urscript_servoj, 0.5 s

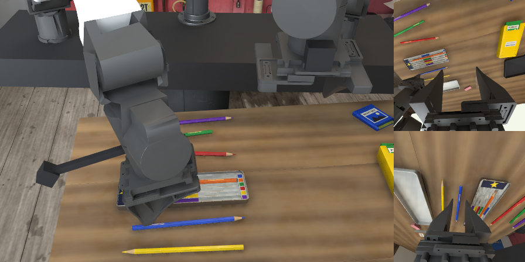R joints 31 53 71 50 77 -67, 467 -58 39, -4 25 -97, -99 -15 1, 28. L joints 23 26 82 73 91 21, 368 154 194, -1 3 -100, 4 100 3, 75. Camera 842 29 498, -78 -3 -63, -3 100 0
servoj([0.5362, 0.9307, 1.2403, 0.8783, 1.3361, -1.1701]) # right
rq_move(160) # right
servoj([0.4061, 0.4526, 1.4386, 1.2721, 1.5893, 0.3697]) # left
rq_move(0) # left

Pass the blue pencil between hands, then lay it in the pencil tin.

servoj([0.5362, 0.9324, 1.2424, 0.8475, 1.3352, -1.1735]) # right
